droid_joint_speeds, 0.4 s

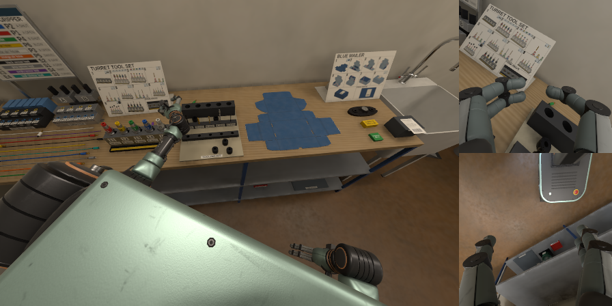R joints -36 10 135 8 -98 -83, 227 -258 47, 1 0 -100, 1 100 0, 126, tips 0 -75 146, 12 74 147, -12 74 147. L joints 9 28 81 -50 -48 -166, 601 608 202, 61 78 -15, 76 -52 39, 28, tips 0 24 129, 12 -22 131, -12 -22 130. Torso joints 869. Base. Head 24 57. Camera 116 30 737, 50 23 -84, 41 -91 0

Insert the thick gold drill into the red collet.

[0.00, 0.00, 0.00, 0.00, 0.00, 0.00, 0.00, 0.000, 0.000, 0.000, 0.000, 0.000, 0.000, 0.000, 0.000, 0.000, -0.07, -0.25, -0.10, -0.69, 0.47, -0.03, 0.77, 0.000, 0.000, 0.000, 0.000, 0.000, 0.000, 0.000, 0.000, 0.000, 0.000, 0.000, 0.000, 0.000, 0.00, 0.00]
